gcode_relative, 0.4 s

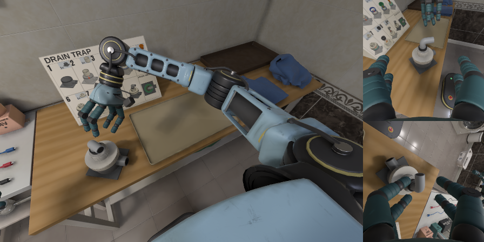R 466 28 1023, -31 57 -77, -34 69 64, 42, tips 19 -29 131, 19 29 131, -19 29 131, -19 -30 131. L 431 273 1048, 23 -85 -47, -96 -26 0, 112, tips 19 66 131, 19 -66 131, -19 -66 131, -19 66 131. Base. Head -32 52. Camera 118 -39 1388, 53 -33 -78, -53 -85 0

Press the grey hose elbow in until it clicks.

T1 G91 G1 X0.7 Y37.2 Z-14.0 A-22.2 B-11.3 C1.8 S41.5
T2 G91 G1 X-0.1 Y0.5 Z-0.1
